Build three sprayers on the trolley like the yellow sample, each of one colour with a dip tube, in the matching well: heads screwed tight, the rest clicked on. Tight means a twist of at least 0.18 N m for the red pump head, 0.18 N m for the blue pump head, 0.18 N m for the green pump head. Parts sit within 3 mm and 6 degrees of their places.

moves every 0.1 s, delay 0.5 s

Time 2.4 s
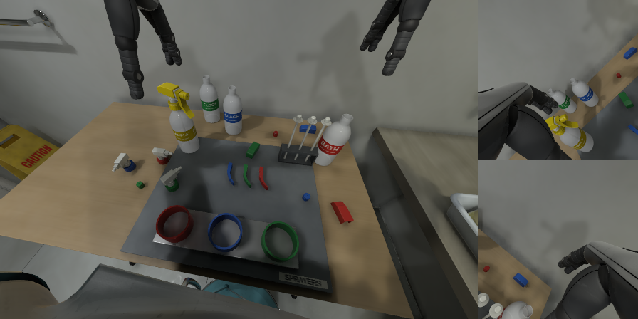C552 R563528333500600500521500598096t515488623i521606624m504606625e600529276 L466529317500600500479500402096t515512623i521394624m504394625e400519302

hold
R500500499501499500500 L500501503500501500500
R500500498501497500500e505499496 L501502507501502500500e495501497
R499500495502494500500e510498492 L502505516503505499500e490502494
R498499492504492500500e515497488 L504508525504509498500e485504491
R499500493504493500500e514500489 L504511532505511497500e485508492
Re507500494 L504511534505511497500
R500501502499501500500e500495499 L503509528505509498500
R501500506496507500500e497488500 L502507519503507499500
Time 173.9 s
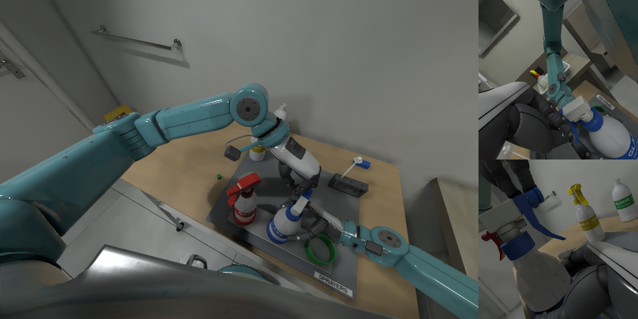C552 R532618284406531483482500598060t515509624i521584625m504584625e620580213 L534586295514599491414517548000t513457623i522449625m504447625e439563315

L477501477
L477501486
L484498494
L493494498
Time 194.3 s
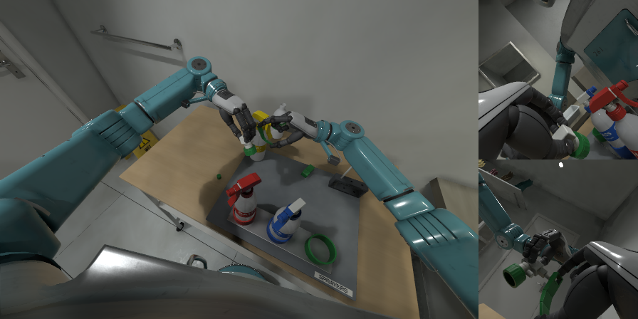C552 R521585340416553507449417522046t515506624i515589625m506545563e593584266 L503578330538582458443557559014t514471624i521440624m505444626e428562315

R524490489500487498500 L513501484510505495500
R530489486500484497500 L517501481513505494500
R531488485501483497500 L518500479515505494500
R528489484501484497500 L518500479515506493500
R524490484500485497500e504482509 L518500479515506493500
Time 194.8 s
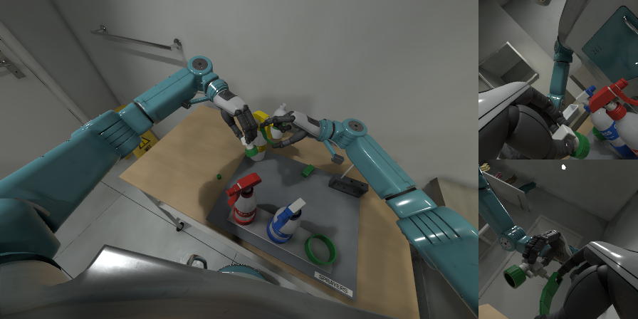C552 R524584338416554503447417519046t515506624i515589625m506545563e594583267 L504578329539583461444555562014t514471624i521440624m505444626e428562314

R513495484500488498500e504489505 L517501480514505494500t499490497
R503499486500492499500 L515501481512505495500
R496503489500496499500 L511501486509504496500
R495503493 L507500492505502497500
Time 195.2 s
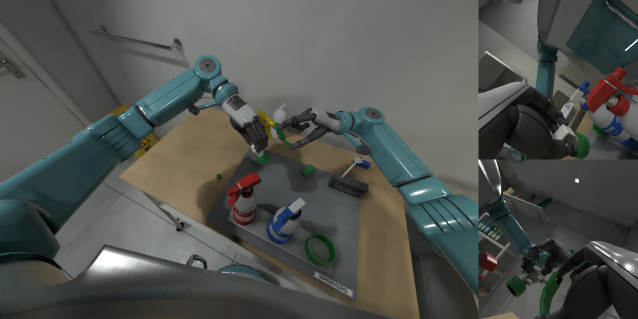C552 R536579332419557486442419506046t515506624i515589625m506545563e596577271 L511578321543586474453546576014t514471624i521440624m505444626e427564314

R496502496 L504500497502501499500
hold
Lt500491498
hold
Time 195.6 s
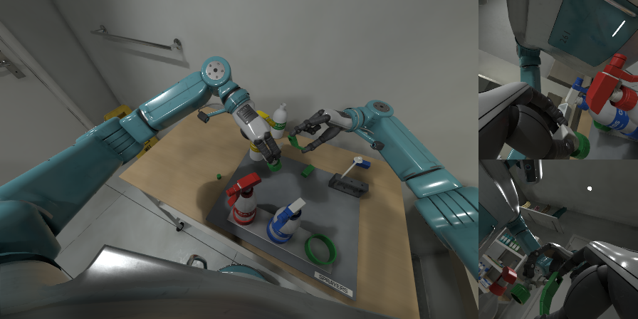C552 R540578325424559474439421497046t515506624i515589625m506545563e597573272 L518579314549586487463534586014t514471624i521440624m505444626e428565313

hold
R499500500
R498501499499500501500
R497502497
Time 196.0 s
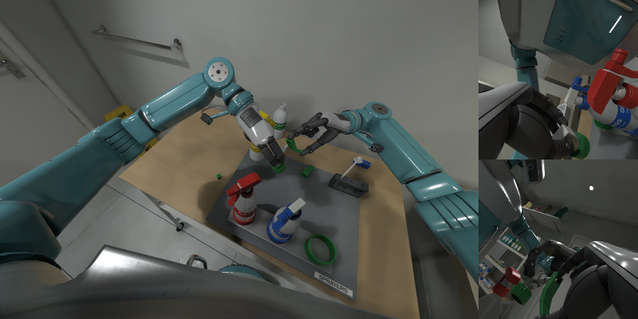C552 R539578324424560474439421497046t515506624i515589625m506545563e598574271 L520579312550586489465532588014t514471624i521440624m505444626e429566313

R496503497
R496502497
R495502496
R496502496500500501500
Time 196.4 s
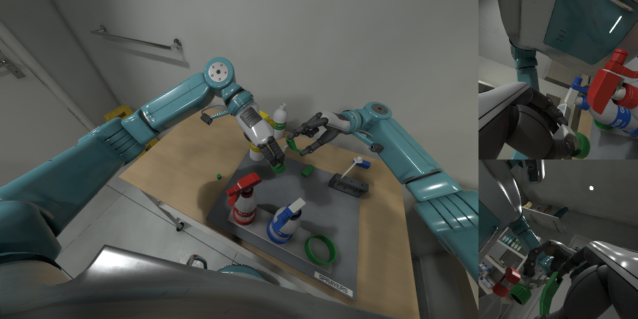C552 R539578324424559474439421497046t515506624i515589625m506545563e598574271 L520579312550586489465532588014t514471624i521440624m505444626e429566313

R496502496
R495502497
R495502497
R496502496
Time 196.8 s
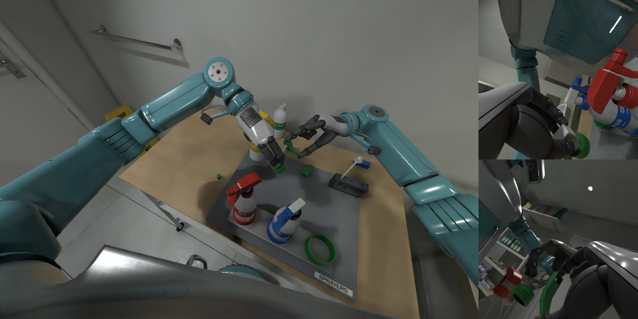C552 R537579322423559474440420498046t515506624i515589625m506545563e598575270 L520579312550586489465532588014t514471624i521440624m505444626e429566313

R496502496
R496502497
R495502497
R495502496
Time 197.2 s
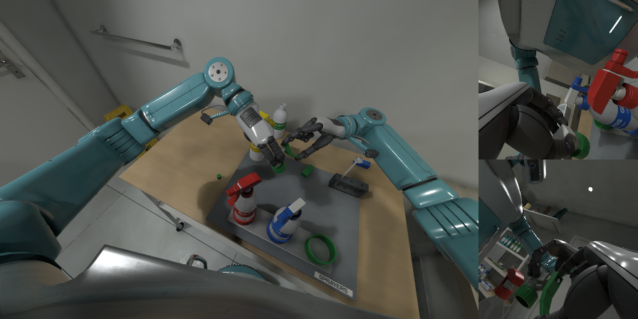C552 R535580321423558474440420498046t515506624i515589625m506545563e598577269 L520579312550586489465532588014t515471624i521440624m505444626e429566313

R496502496
R500500500 L500500500
hold
hold
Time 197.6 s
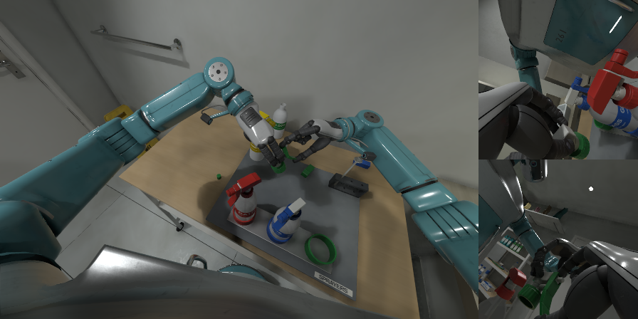C552 R533581319423558474440420498046t515506624i515589625m506545563e598578268 L520579312550586489465532588014t515471624i521440624m505444626e429566313

hold
hold
hold
R500500500
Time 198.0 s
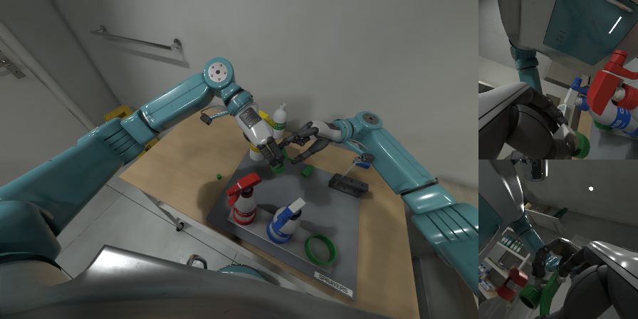C552 R533581319423558474440420498046t515506624i515589625m506545563e598579267 L519579312550586489465532588014t515471624i521440624m505444626e429566313

R503499502
R505497504
R505497503
R503498502 Lt501490498m500509496
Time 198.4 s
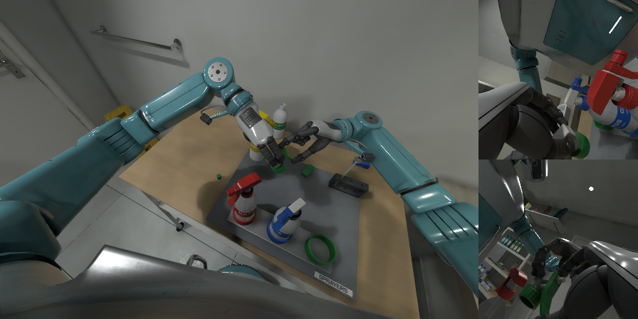C552 R533581319423558474440420498046t515506624i515589625m506545563e598579268 L519579312550586489465532588014t515471624i521440624m505444626e429566313

Rt500513500i501487500
hold
hold
Rt500506500i500494500
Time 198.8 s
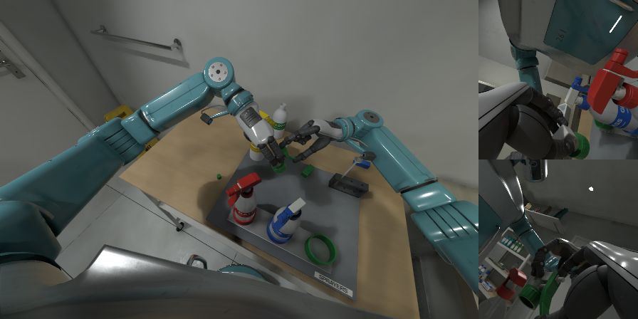C552 R534581320423558473440420498045t515507624i515589625m506545563e598578268 L520579312550586489465532588014t514471624i521440624m505444626e429566313

R500500500500501499500t501500500i500501500
Rt501499500i500502500
R501500500500500500500t500498500i500502500
R505497502t500497500i500502500
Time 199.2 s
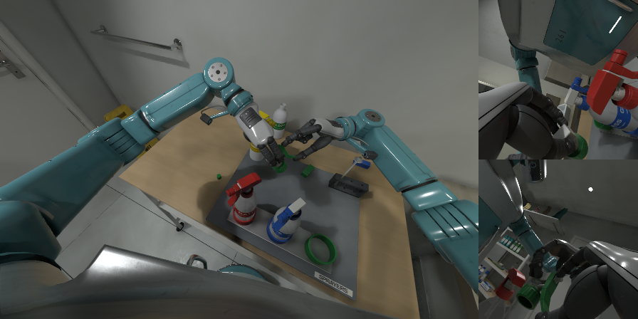C552 R534580320423558474441420498040t515511624i515585626m506545563e598578268 L519579312550586489465532588014t515471624i521440624m505444625e429566313

R509493503t500497500i500503500
R513489505t500490500i500509500m500499504
R516488505t500489500m500499506
R514490505m500500507
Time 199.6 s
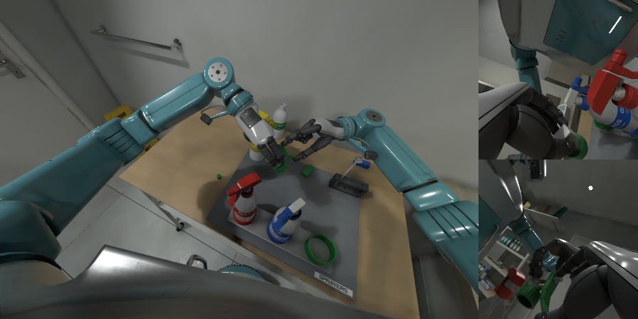C552 R534580320423558474440420498042t515509624i515587626m506545563e598578268 L519579312550586489465532588014t515471625i521440624m505444625e429566313

R509493503m500500506
R504496502m500500506
hold
R500500500
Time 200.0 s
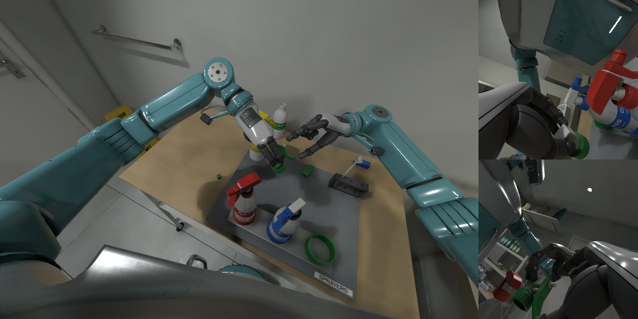C552 R539577322423558474440420498051t515503625i515594626m506544564e599576269 L519579312550586489465532588014t516471625i521440624m505444625e429566313

hold
hold
Ri500501500m500500501
Rt500498500i502503500m500501512
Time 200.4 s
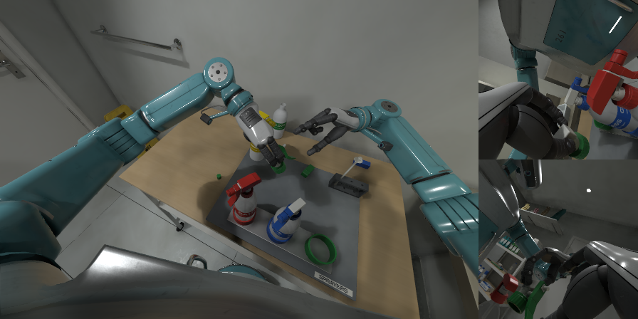C552 R542575323423558474440420498059t515496624i515597626m506544573e600574270 L519579312550586489465532588014t516471625i521440624m505444625e429566313

Rt500495499i504506499m499509532
Rt500493499i505507499m498537547
Rt500493499i504506499m498559539
Rm499554520
Rm500527503
Rm500512499 Lt498490497m500507496
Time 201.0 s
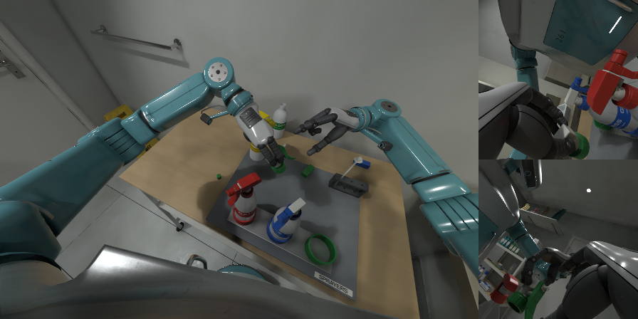C552 R542575323423558474440420498061t515495624i516599626m506543580e600574270 L519579312550586489465532588014t516471625i521440624m505444625e429566313

hold
Rm500504500
hold
hold
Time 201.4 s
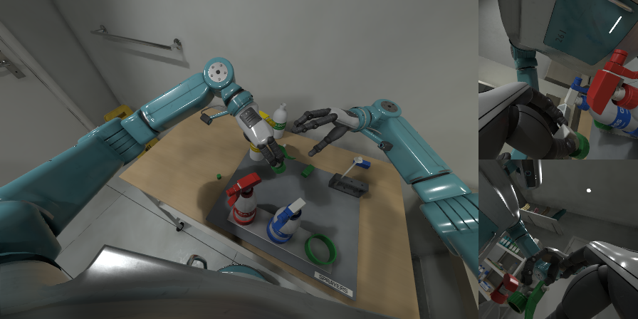C552 R542575323423558474440420498096t515488623i521605625m504600626e600574270 L519579312550586489465532588014t516471625i521440624m505444625e429566313

R503499500500502499500 L496499502499498500500
R506498499499504498500 L491498505499495501500
R511497497498508496500 L482496509498490501500
R515496497498512494500 L474495512497486501500
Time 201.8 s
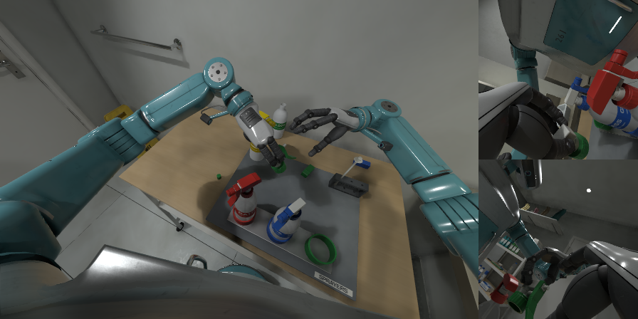C552 R542575323423558474440420498096t515488623i521604625m504606625e600574270 L519579312550586489465532588014t515471624i521440624m504444625e429566313

R518495496497514492500 L469495514495483501500
R519494496497515492500e528491473 L468494516495482502500
R520495496497516492500 L468494517495482502500
R521495496497516492500 L468494517495482502500
R520495496497516492500 L468494516495482501500e465491484
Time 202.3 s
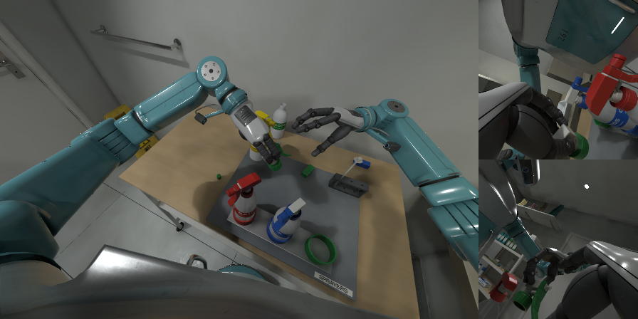C552 R544574322423560478438422503096t515488623i521604625m504606625e603574267 L516578314550586492458533585014t515471624i521440624m504444625e424566312

R520495496497515492500 L467494516496482502500
R520494497497515492500 L467493517496482502500
R520494497497516492500 L468493516495482502500
R518495497497515493500 L468494516495482502500
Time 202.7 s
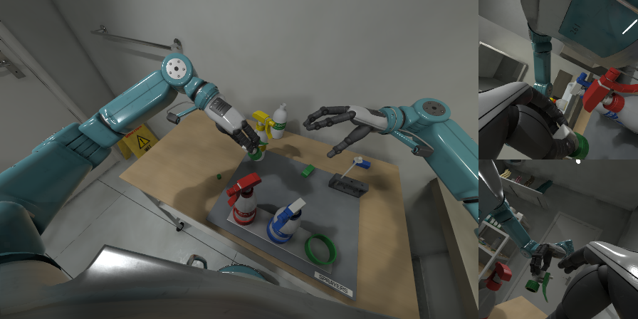C552 R552572321428568491431430520096t515488623i521604625m504606625e614571256 L503576321549587498437537569014t515471624i521440624m504444625e409565307

R516496497497513493500 L468494516496482502500
R512497498498510495500 L469494516496483501500
R508498499499506497500 L472494515496484501500
R504499499499503498500 L479496511497488501500
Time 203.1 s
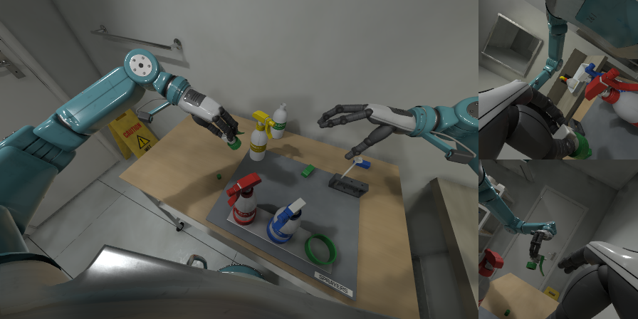C552 R561570320436576503430440539096t515488623i521604625m504606625e623565245 L489573329547588505421539548014t515471624i521440624m504444625e395561301

L487498507498492501500
R500500500500500500500 L494499504
hold
hold
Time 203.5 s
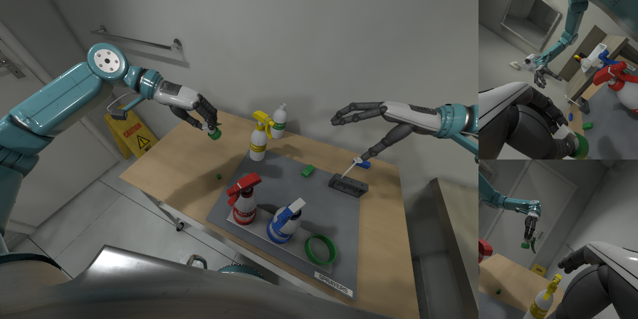C552 R568569319445583512434448554096t515488623i521604625m504606625e628559236 L476570336542590511411539523014t515471624i521440624m504444625e385557293

hold
B500500501
B500500508
B500500521
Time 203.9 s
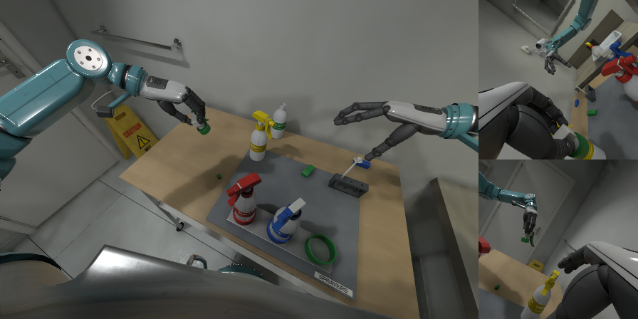C552 R569569319446584512434450556096t515488623i521604625m504606625e628558235 L469569339540591513408539510014t515471624i521440624m504444625e381555289

B500499535
B500499548
B499499559
B499499567
B499499572
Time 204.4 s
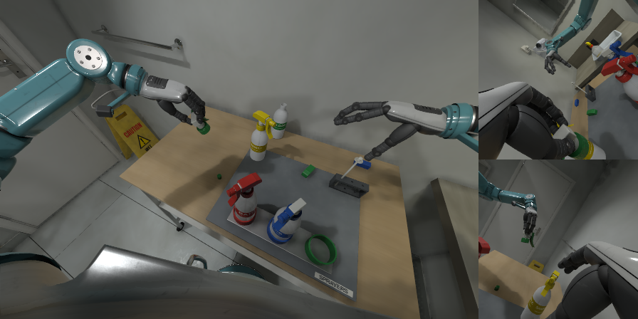C552 R569569319446583512434449556096t515488623i521604625m504606625e628558235 L469569339540591513408539511014t515471624i521440624m504444625e381555289

B500499573
B500499570
B500499564
B499499556
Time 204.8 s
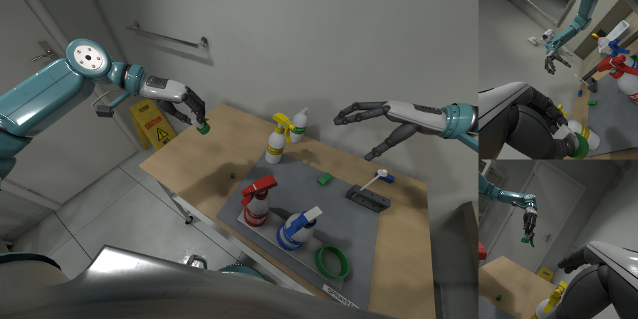C552 R569569319446583512434449556096t515488623i521604625m504606625e628558235 L469569339540591513408539510014t515471624i521440624m504444625e381555289

B499500545
B500500532
B500500517
hold
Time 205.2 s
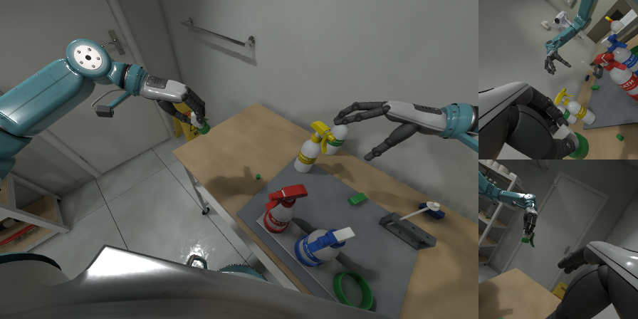C552 R569569319446583512434449556096t515488623i521604625m504606625e628558235 L469569339540591513408539510014t515471624i521440624m504444625e381555289

hold
hold
hold
hold
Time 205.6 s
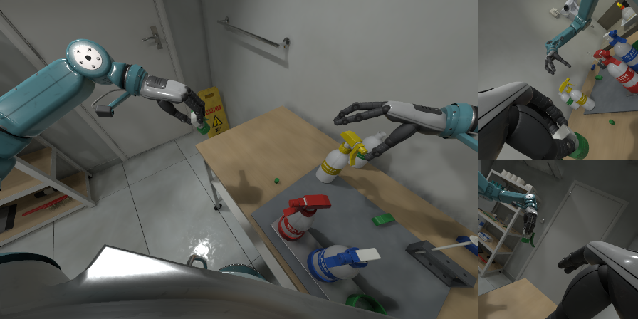C552 R569569319446583512434450556096t515488623i521604625m504606625e628558235 L469569339540591513408539511014t515471624i521440624m504444625e381555289

hold
R496505501500500498500t500507502i500497501m500497500
R492512504499501496500t500513502i500492501m500492500
R484522508498501493500t500516501i500489500m500488500
